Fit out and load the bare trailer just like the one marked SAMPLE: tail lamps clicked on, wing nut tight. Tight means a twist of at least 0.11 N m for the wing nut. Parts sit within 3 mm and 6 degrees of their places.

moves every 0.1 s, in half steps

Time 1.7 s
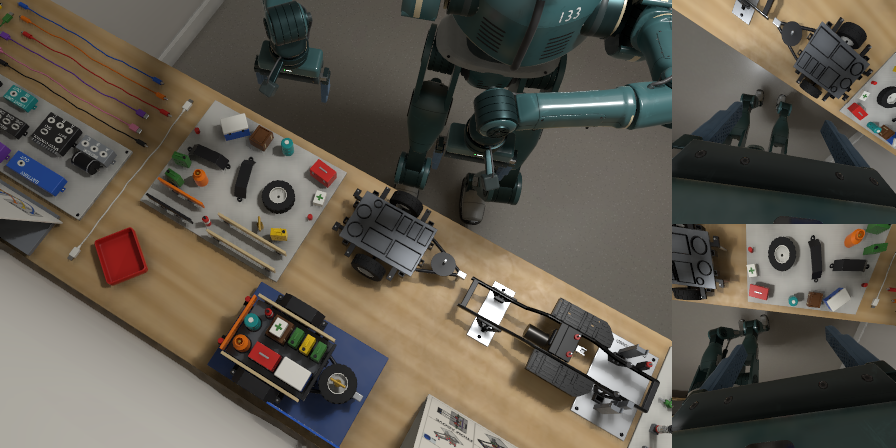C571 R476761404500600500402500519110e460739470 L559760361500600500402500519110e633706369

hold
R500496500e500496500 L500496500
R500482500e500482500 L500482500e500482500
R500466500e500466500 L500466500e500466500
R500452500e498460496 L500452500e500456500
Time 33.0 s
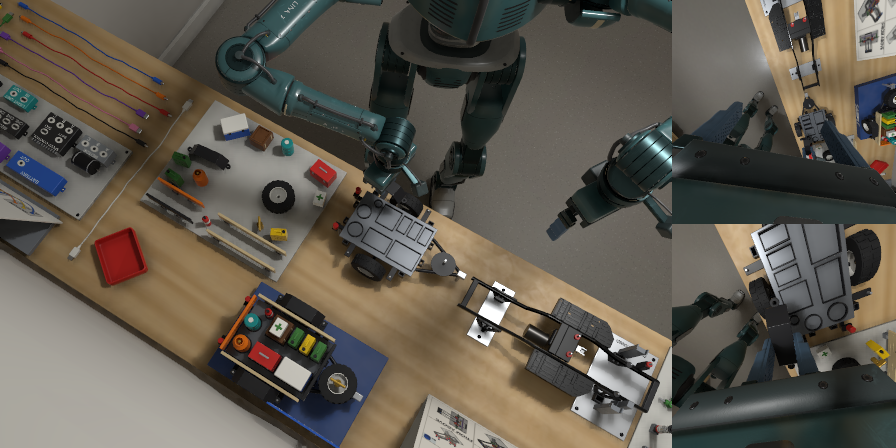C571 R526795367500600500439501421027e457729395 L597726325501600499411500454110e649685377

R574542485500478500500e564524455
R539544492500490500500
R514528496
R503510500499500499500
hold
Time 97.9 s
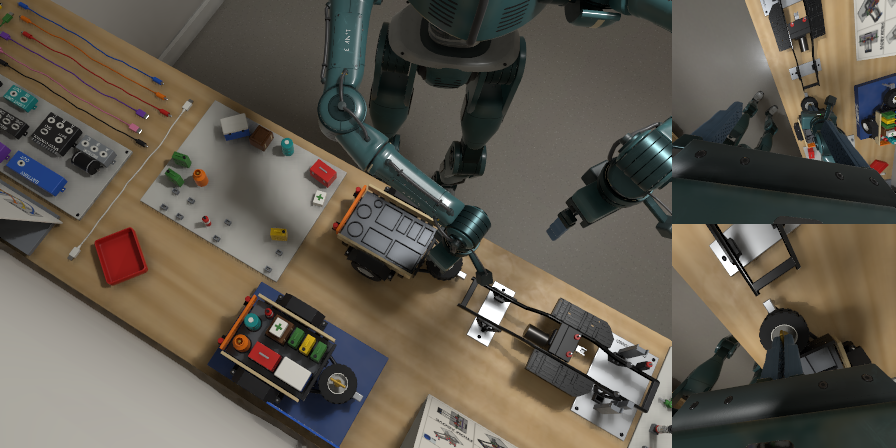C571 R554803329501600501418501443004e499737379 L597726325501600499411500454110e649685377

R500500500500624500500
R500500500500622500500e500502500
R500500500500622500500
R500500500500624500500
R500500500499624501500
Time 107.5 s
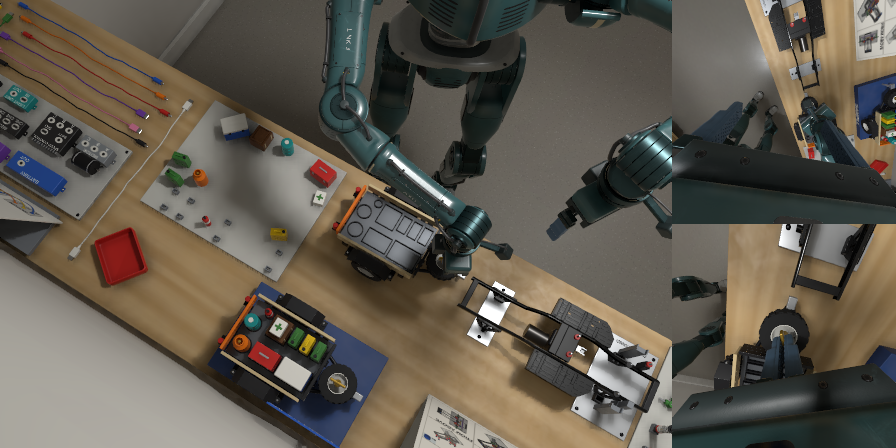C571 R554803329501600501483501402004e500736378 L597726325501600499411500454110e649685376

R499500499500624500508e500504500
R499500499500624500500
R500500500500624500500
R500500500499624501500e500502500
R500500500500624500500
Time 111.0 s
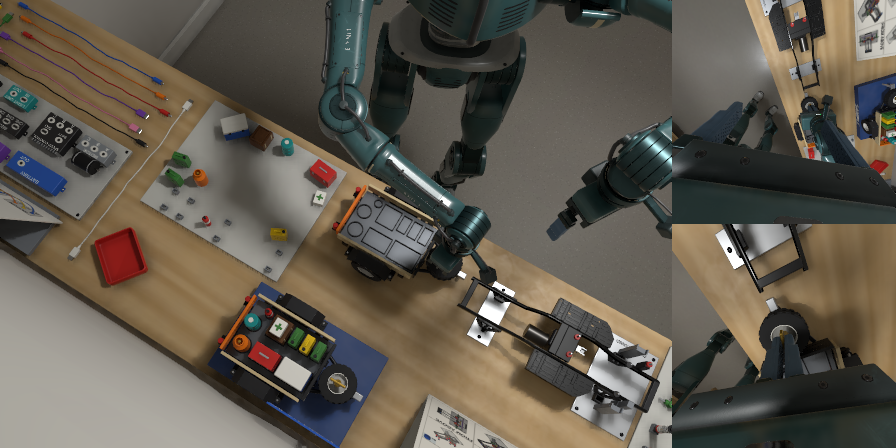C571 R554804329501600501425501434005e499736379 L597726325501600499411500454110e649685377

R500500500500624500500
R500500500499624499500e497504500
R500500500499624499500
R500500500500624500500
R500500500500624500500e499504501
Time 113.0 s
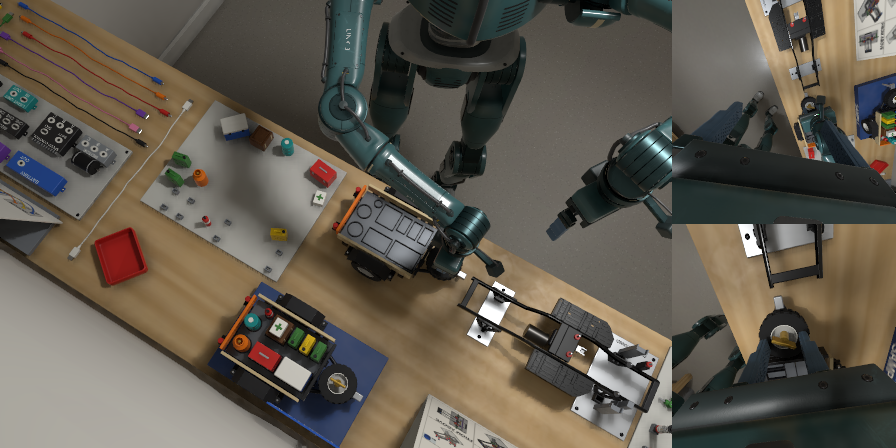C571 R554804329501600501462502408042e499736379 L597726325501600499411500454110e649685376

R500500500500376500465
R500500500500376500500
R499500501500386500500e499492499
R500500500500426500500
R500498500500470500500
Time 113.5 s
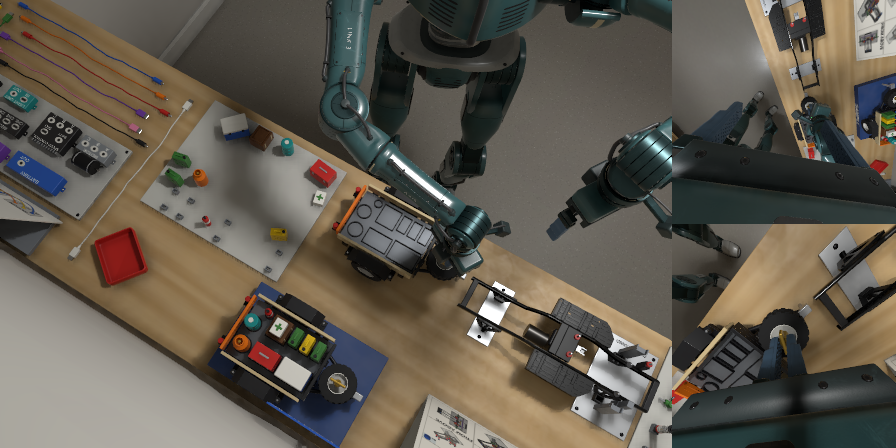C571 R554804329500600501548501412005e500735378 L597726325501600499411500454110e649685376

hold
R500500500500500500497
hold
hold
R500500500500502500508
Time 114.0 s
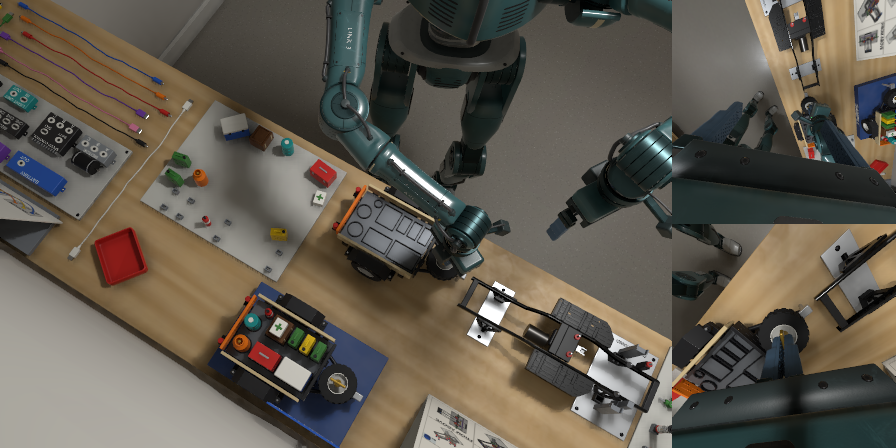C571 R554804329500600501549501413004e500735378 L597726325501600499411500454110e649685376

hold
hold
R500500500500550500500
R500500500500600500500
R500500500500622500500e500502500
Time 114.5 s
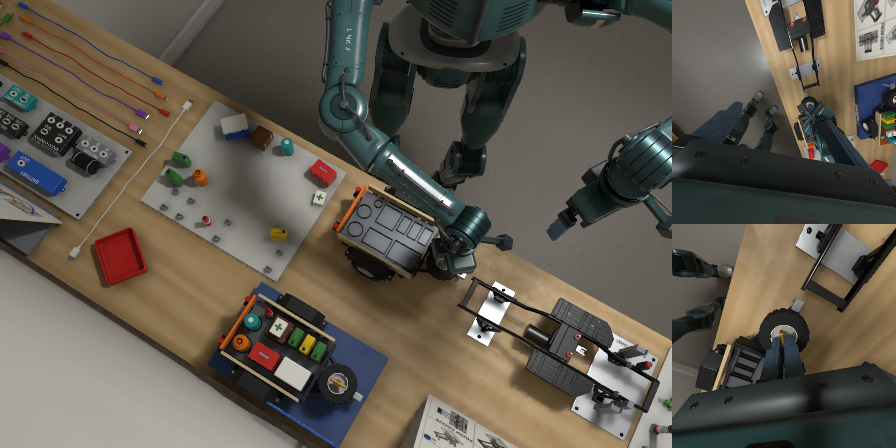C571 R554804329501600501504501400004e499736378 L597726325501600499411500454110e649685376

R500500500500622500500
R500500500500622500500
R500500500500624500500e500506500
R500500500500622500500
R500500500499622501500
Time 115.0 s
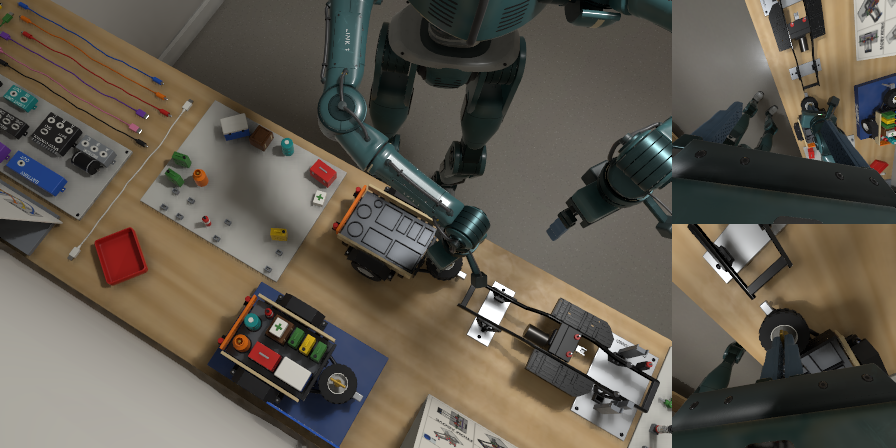C571 R554804329501600501412502452004e499737379 L597726325501600499411500454110e649685376

R500500500500622500500e500504500
R500500500500624500500
R500500500499624499500
R500500500499624501500e499504501
R500500500500624500500
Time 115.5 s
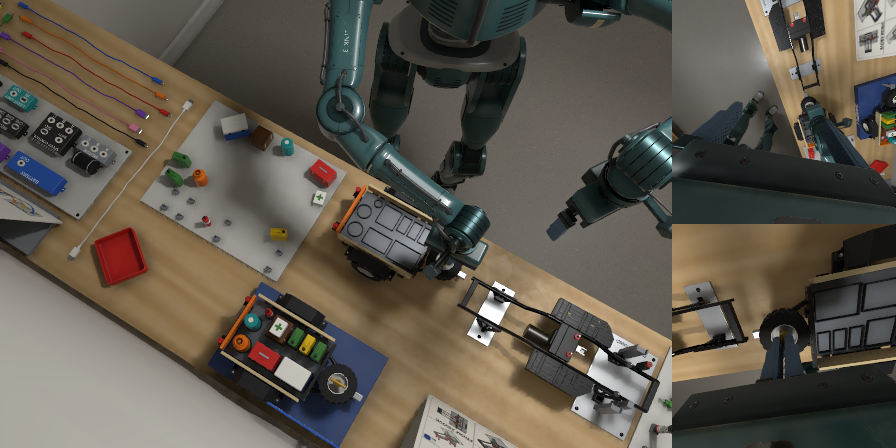C571 R554804329501600500419500558004e499739379 L597726325501600499411500454110e649685376

R500500500500616500500
R500500500499574499500
R500500500500520500537
R500500500500454500500e500490497
R500500500500404500500
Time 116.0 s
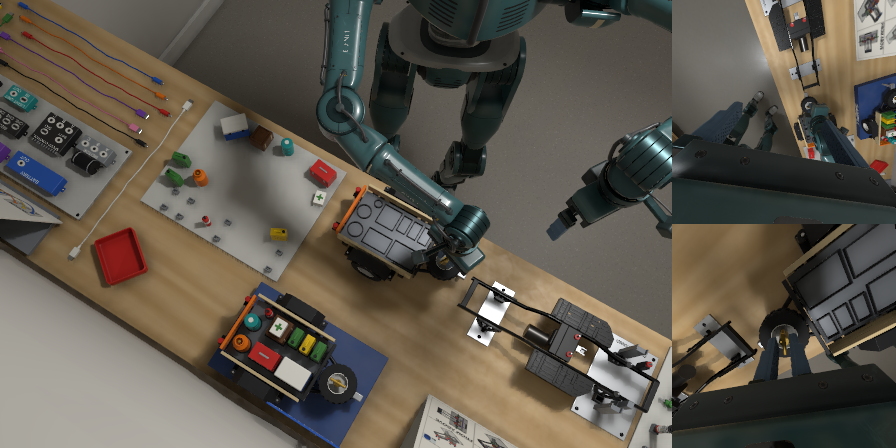C571 R554804329501600500432501574020e499739379 L597726325500600499411500454110e649685376

R500500500500382500500
R500500500500376500500
R500500500500376500500e504490496
R500500500500376500500
R501500499500378500500
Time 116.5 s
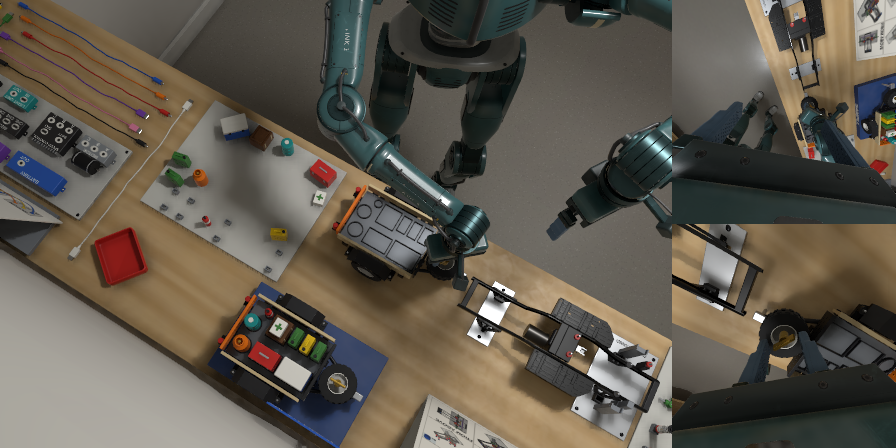C571 R554804329501600500404501471041e499737379 L597726325501600499411500454110e649685377

R500500500501378501500
R501500501501378501500e504492498
R500500500501378501500
R500500500501376499500
R500500500501376499465e501492499
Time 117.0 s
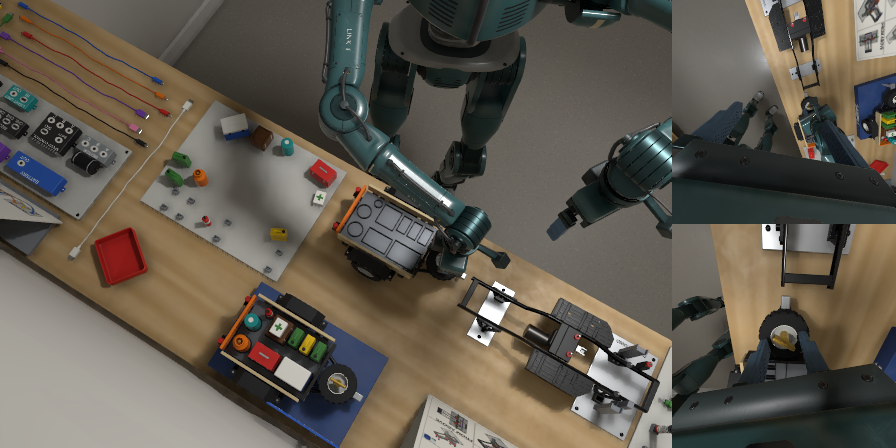C571 R554804329501600501484502401041e500736379 L597726325501600499411500454110e649685376

R500500500500378500500
R500498500500386500500
R500500503500426500500
R500500500500480500500
R500502500500546500500
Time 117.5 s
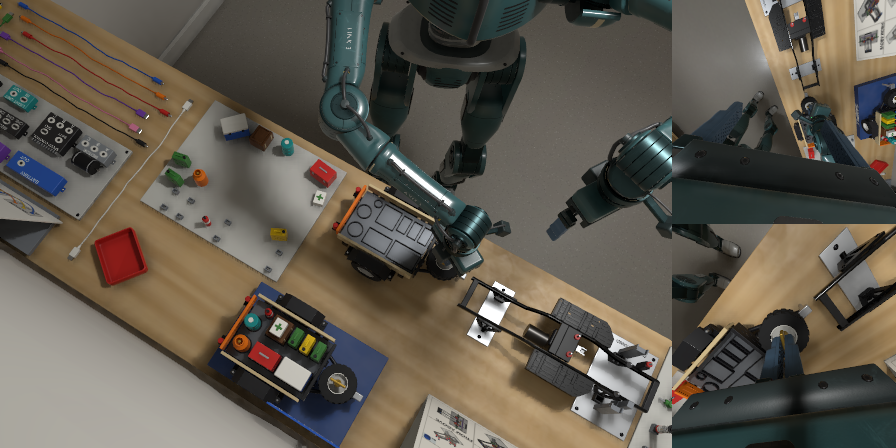C571 R554804329500600501543501410005e500735378 L597726325501600499411500454110e649685376

R500500500500596500500e501500499
R500500500500618500497
R499500499500622500500
R499500499500622500500e500504500
R499500499499622501508
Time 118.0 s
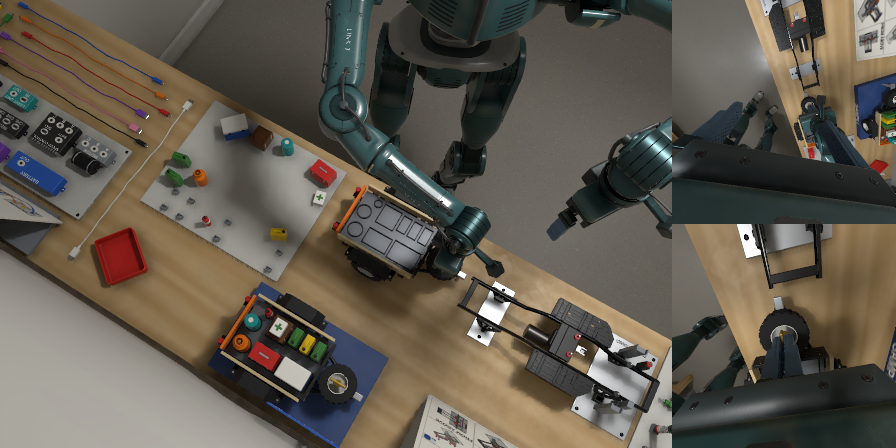C571 R554804329501600501442502419004e499736379 L597726325500600499411500454110e649685377

R500500500499624501500
R500500500500624500500e500504500
R500500500500624500500
R499500501499624499500
R499500501499622499500e494506500
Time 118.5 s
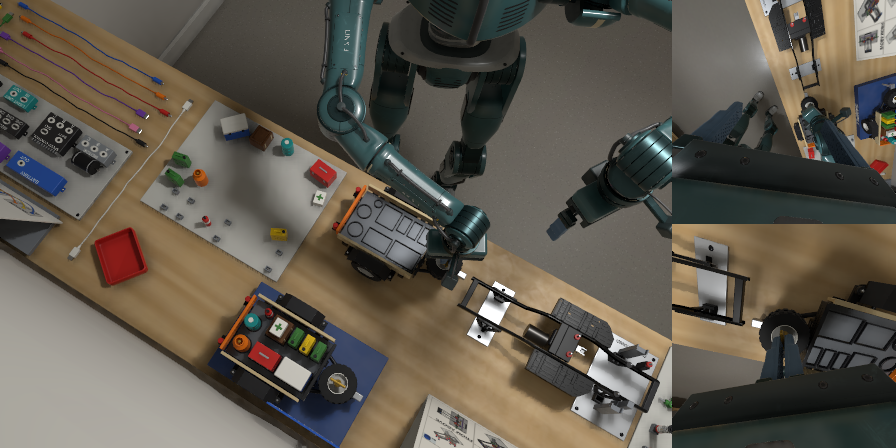C571 R554804329501600500402501518004e499738379 L597726325500600499411500454110e649685376

R500500500500624500500
R500500500500624500500
R500500500500616500500e499504501
R500500500500572500500
R500500500500518500538
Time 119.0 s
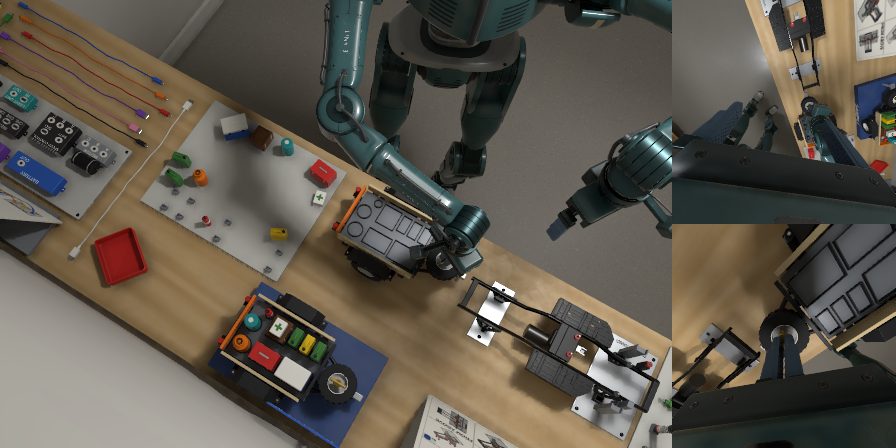C571 R554804329501600500451500587004e499739379 L597726325501600499411500454110e649685377

R500500500500456500500
R500500500500406500500
R500500500500380500500
R501500499500378500500e501490499
R500500500500378500500
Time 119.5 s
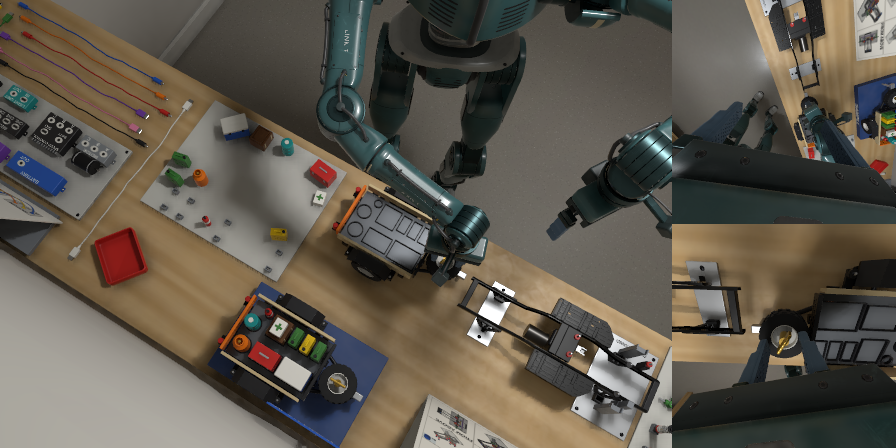C571 R554804329501600500401501516042e499738379 L597726325501600499411500454110e649685377

R500500500500376500500
R500502500503376500500e504492498
R500500500501378501500
R501498501500376500500
R500500500500378500500
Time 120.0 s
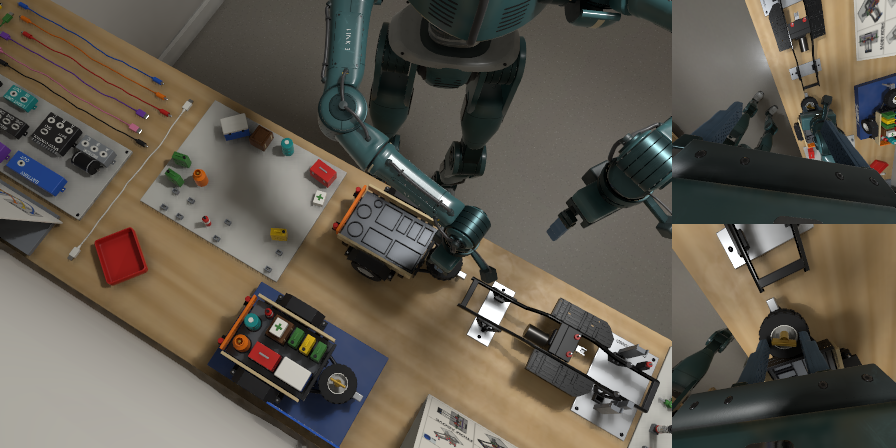C571 R554804329501600501443501418042e499737379 L597726325500600499411500454110e649685376

R500500500500376500500e501492499
R501500501500376500464
R500500500501376501500
R499502501501384501500
R500500500500428500500
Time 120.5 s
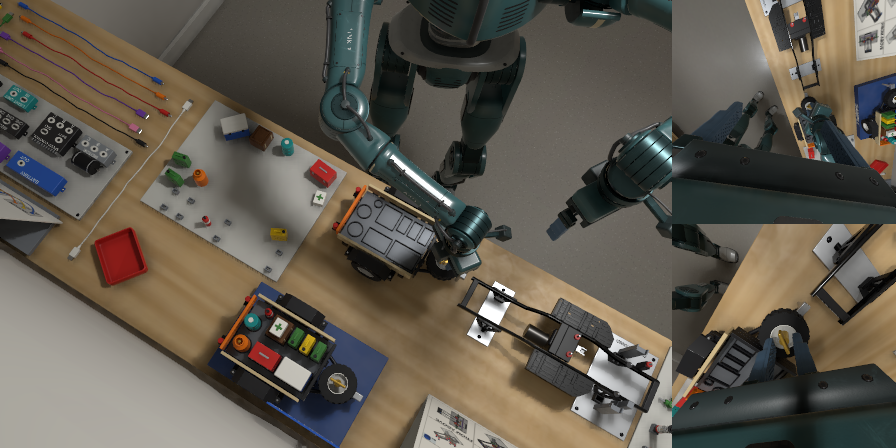C571 R554804329500600501544501410020e500736378 L597726325501600499411500454110e649685376

R500500500500472500500
hold
hold
hold
R500500500500550500497e501494499
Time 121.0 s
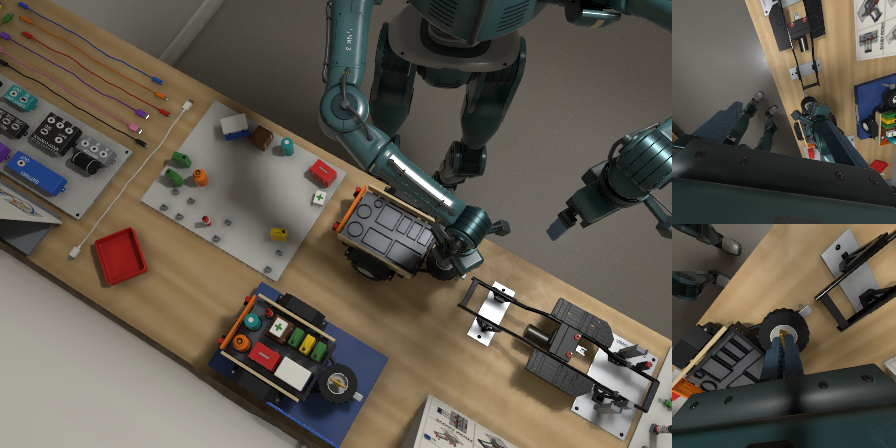C571 R554804329500600501546501411005e500736378 L597726325501600499411500454110e649685376

R500500500500600500500
R500500500500620500500
R500500500499620499507
R500500500499622499500e499504499
R501500499500622500500
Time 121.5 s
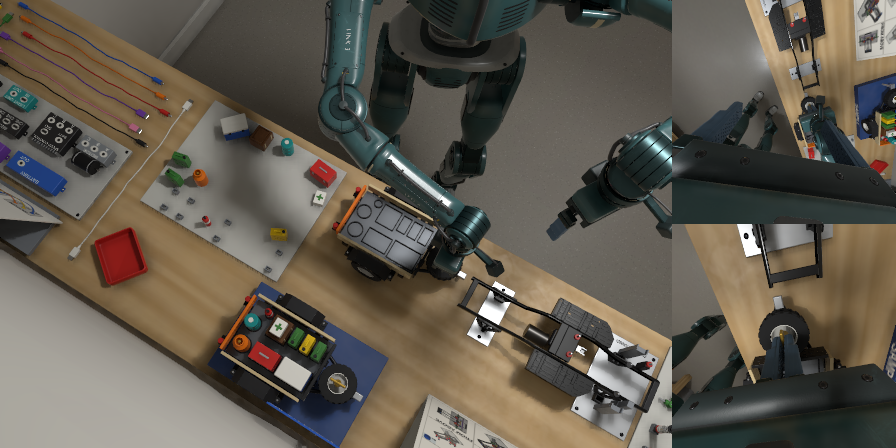C571 R554804329501600501442501418004e499737379 L597726325501600499411500454110e649685376

R501500499500620500500
R500500500499622499500e494502500
R500500500499622499500
R499500499500622500500
R499500499500622500500
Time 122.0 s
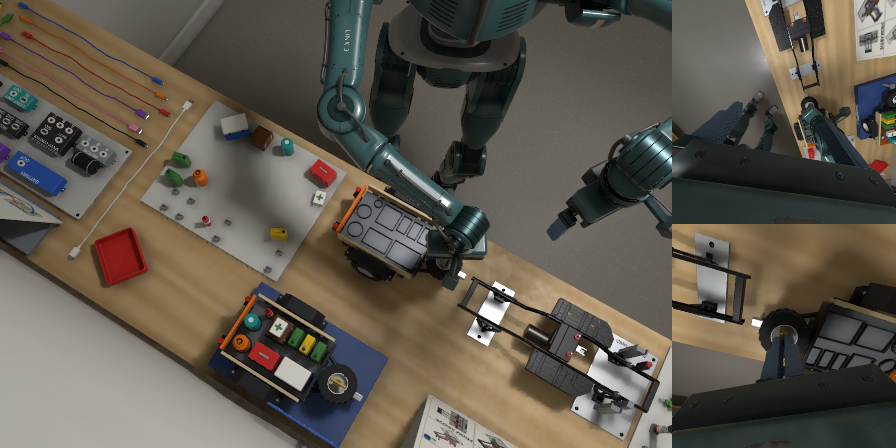C571 R554804329501600501401501515004e499738379 L597726325501600499411500454110e649685377

R499500499499620501500e499502501
R499500499499606501500
R499500499499592501500
R500500500499584499500
R500500500497582500500e497502500
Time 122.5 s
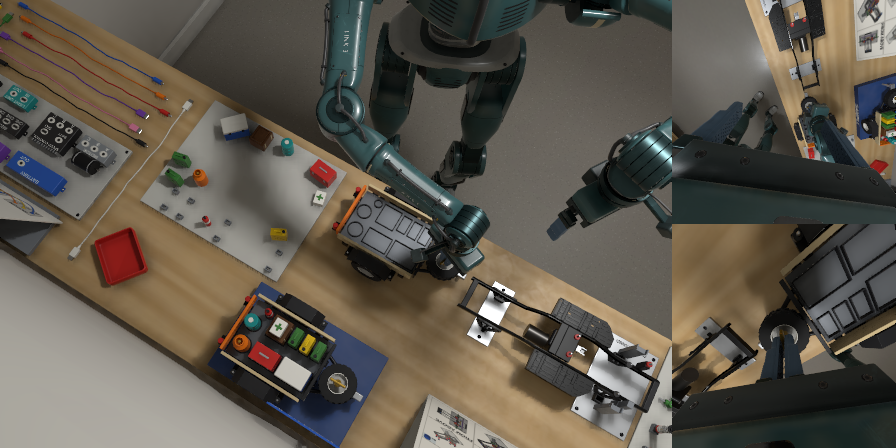C571 R554804329501600500449501586004e499740379 L597726325500600499411500454110e649685377

R500500500500584500500
R500500500500578500500
R500500500500550500507
R500500500500522500507
R500500500500508500507
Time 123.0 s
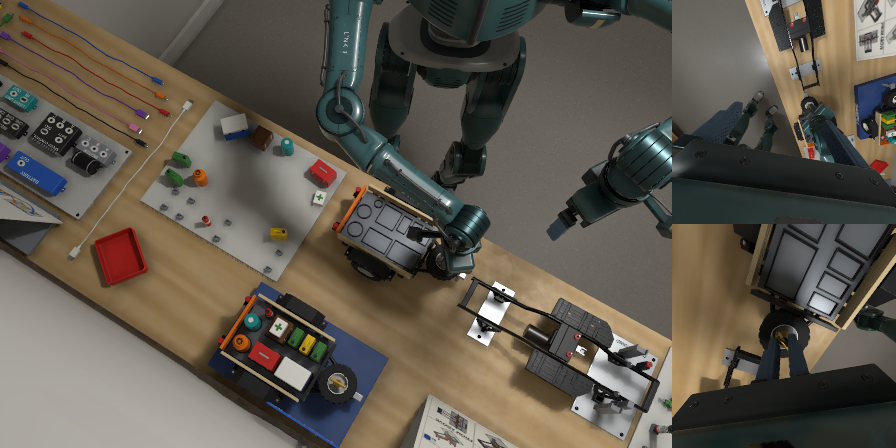C571 R554804329501600500490500600013e499740379 L597726325500600499411500454110e649685377

hold
hold
hold
R500500500500502500515
R500500500500502500508
hold
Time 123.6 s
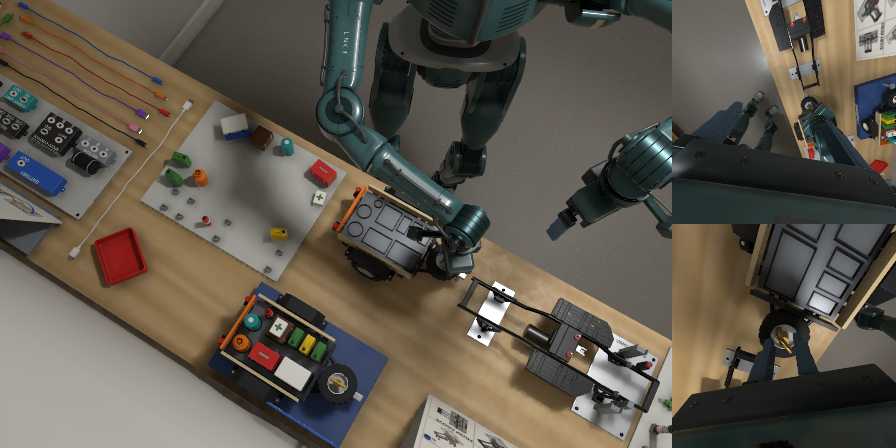C571 R554804329501600500491500600023e499740380 L597726325501600499411500454110e649685377

hold
hold
hold
R495482503
R482466508500500500523
R452466519e437480508
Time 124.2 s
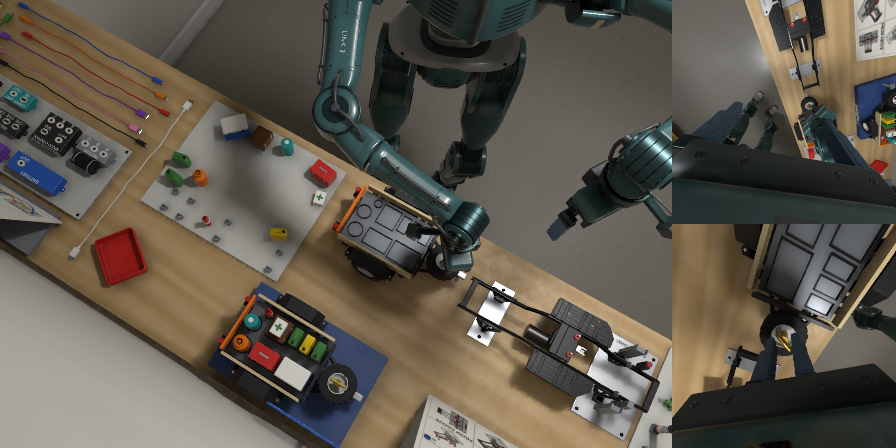C571 R553801330501600500491501600021e496739380 L597726325500600499411500454110e649685377

R418478532500502500500e410486517
R394488542e389492532
R385496545e388500545
R381500547503502500500e390496555
R380500549503504500500
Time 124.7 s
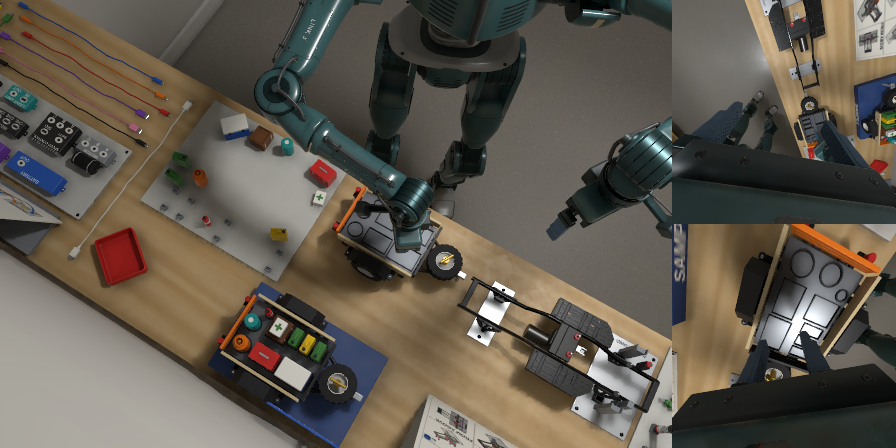C571 R526797340501600499492501600044e469737389 L597726325500600499411500454110e649685376

R378500550
R380500549501502501500
R380502549501502501500
R380502549501504501500e425484588
R380500549e433480591
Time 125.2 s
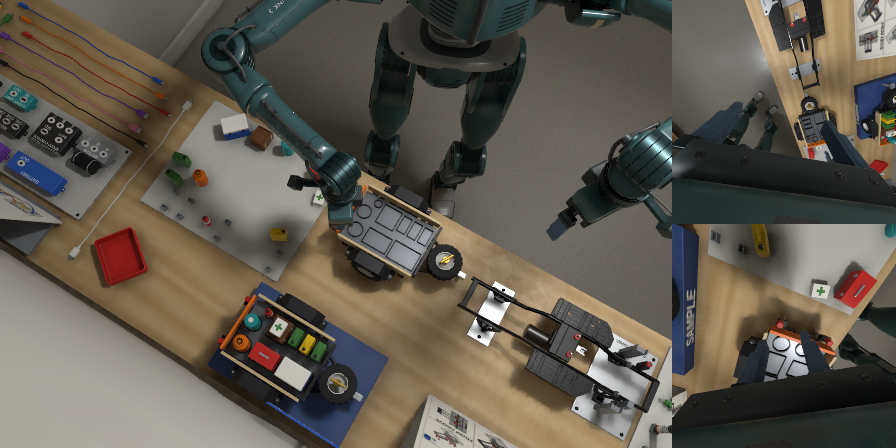C571 R494797353500600499495501600044e445734410 L597726325500600499411500454110e649685376

R381500547500502500500e443476589
R381502547501502499500
R381500547
R381500547501504501500
R383500548
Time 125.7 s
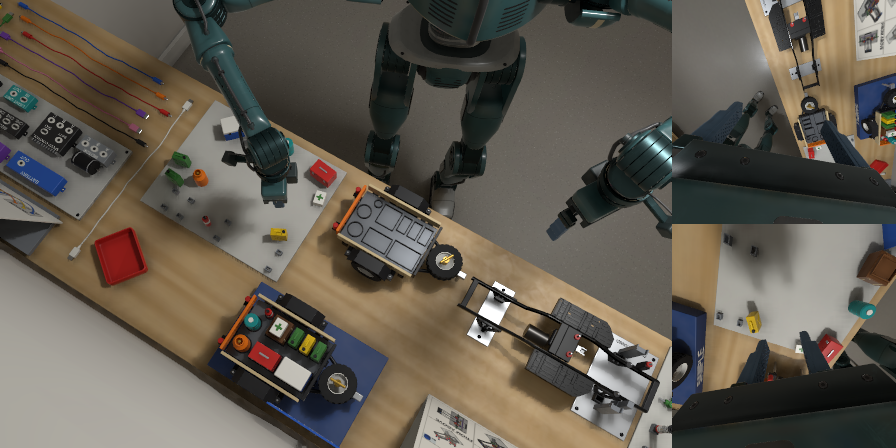C571 R463797365501600499497501600044e433729433 L597726325500600499411500454110e649685377

R381500547500502500500
R380500546500502500500
R380506549500504500500
R382514546
R391532542
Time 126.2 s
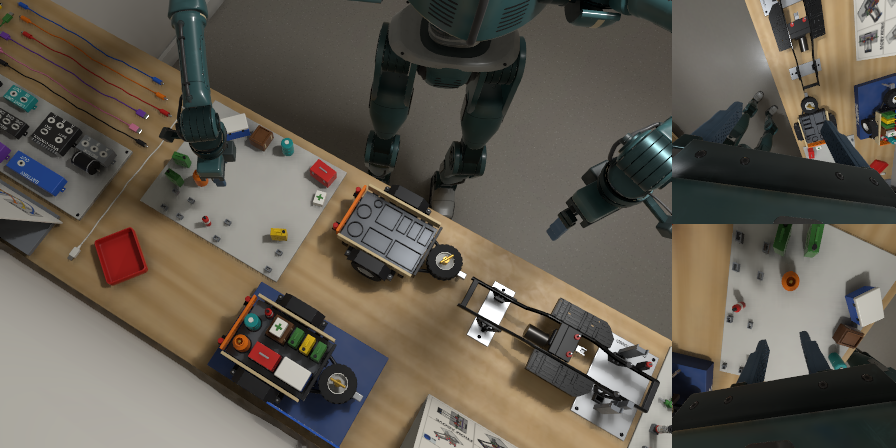C571 R431798378501600499500501600044e430725451 L597726325500600499411500454110e649685376

R407548536500502500500
R438556525
R470550513
R492532503
hold
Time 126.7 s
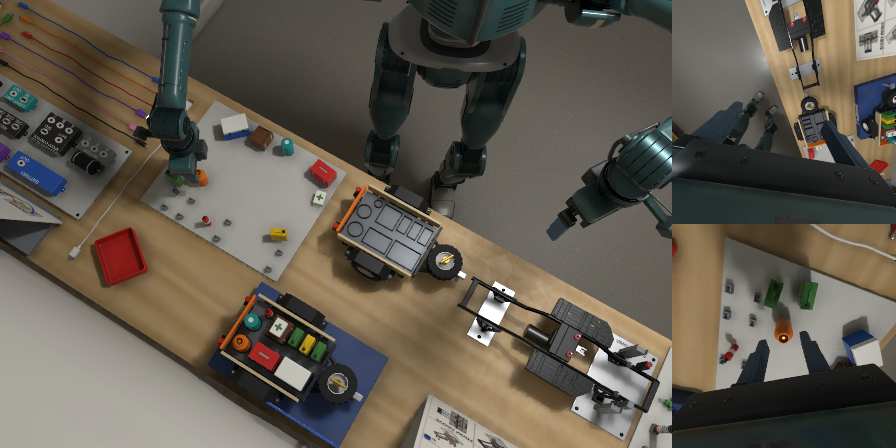C571 R416810383501600499501501600044e430726452 L597726325500600499411500454110e649685377

hold
hold
hold
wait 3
R500522500
R500544500501498501500
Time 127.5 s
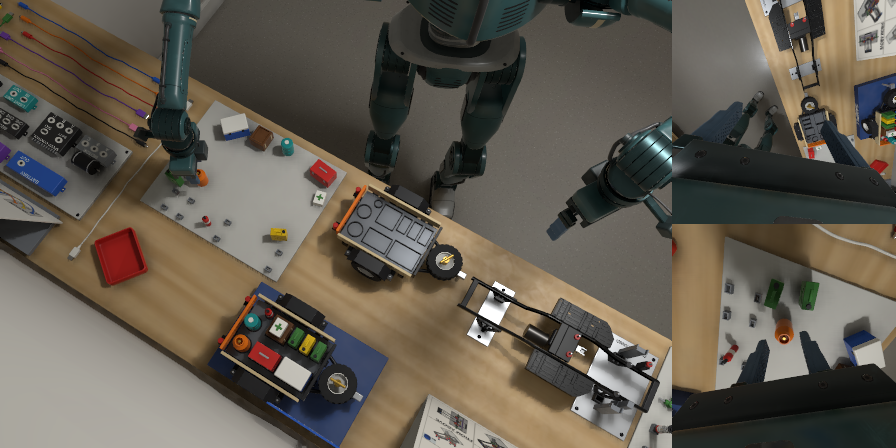C571 R416811383500600499501501600044e430727451 L597726325500600499411500454110e649685377

R500550500
R500538500
R500522500
hold
R500500500
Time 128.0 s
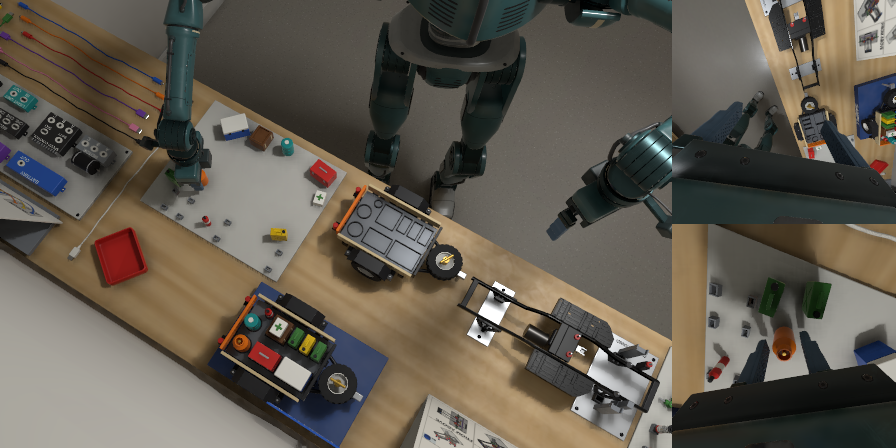C571 R416820383500600500500500600044e430730448 L597726325501600499411500454110e649685377

R500500500500500500460
R500500500500500500460
R500500500500500500460
hold
hold
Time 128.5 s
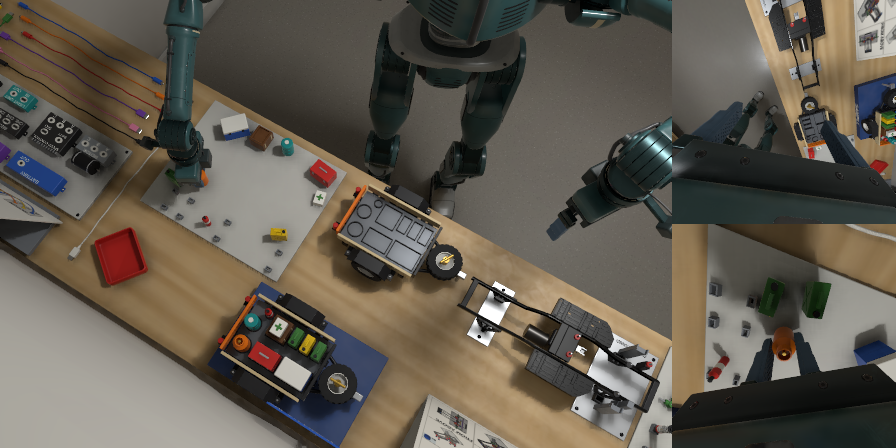C571 R416820383500600500500500600028e430730448 L597726325501600499411500454110e649685377

hold
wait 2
R500472500
R500442500
R508412497
R524398491
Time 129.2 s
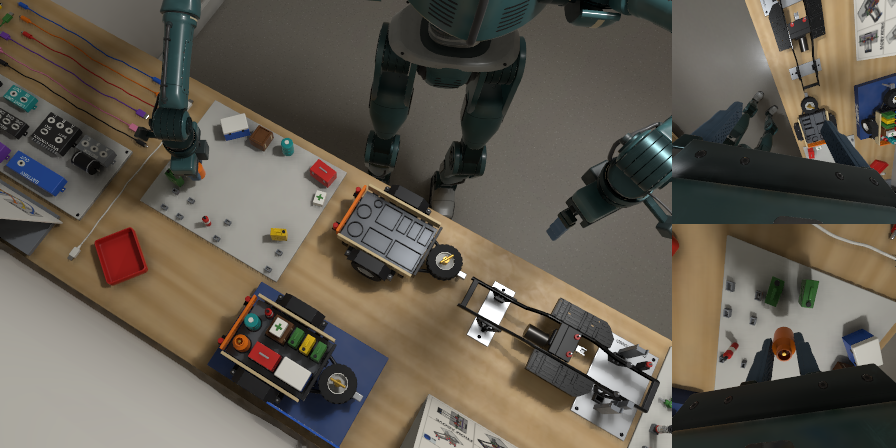C571 R418806383500600499500501600028e430726452 L597726325501600499411500454110e649685376

R554404478
R583426466
R604454458500502500500e498498469
R613476456
R619490453
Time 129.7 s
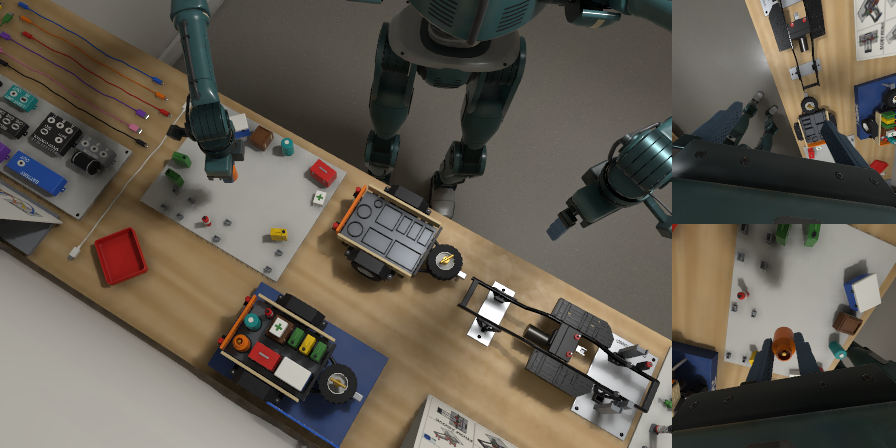C571 R442792373499600499501501600028e430725448 L597726325501600499411500454110e649685376

R618498454501500499500
R618500454
R618500454
R618502454e526512416
R619500453
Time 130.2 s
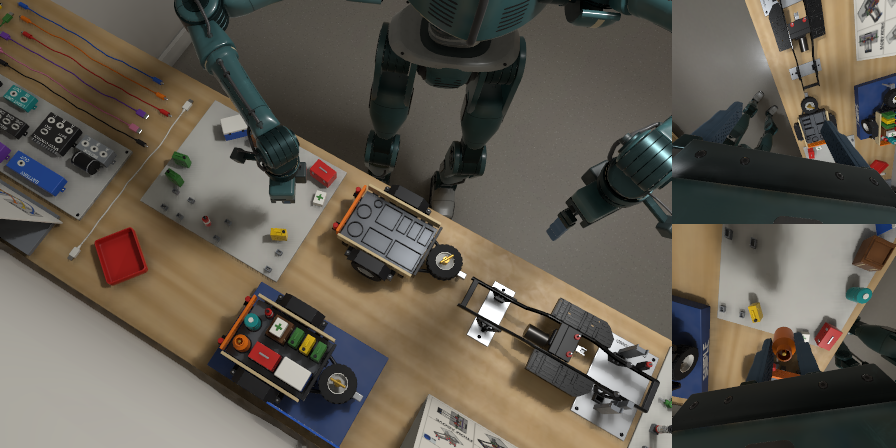C571 R473792361500600500501500600028e435729428 L597726325501600499411500454110e649685376

R619500453
R618504454
R613512456
R605520459499502499500e560516423
R576528471
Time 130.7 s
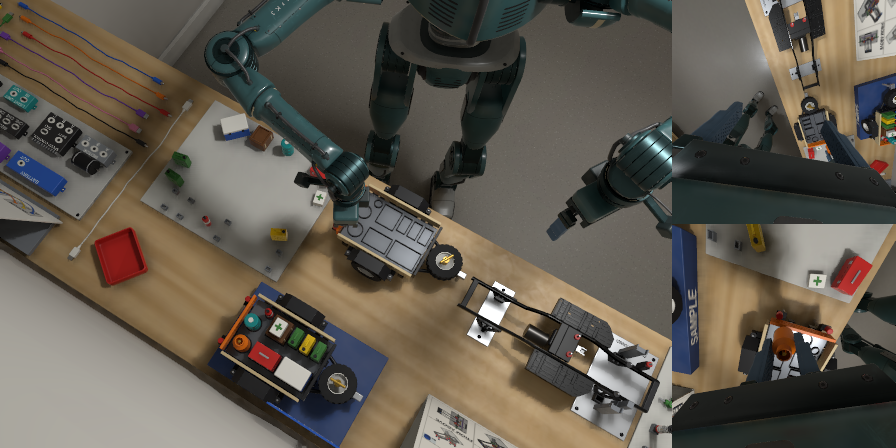C571 R503795350500600500502500600028e449734405 L597726325501600499411500454110e649685377

R546530482
R519522493
hold
hold
hold
hold
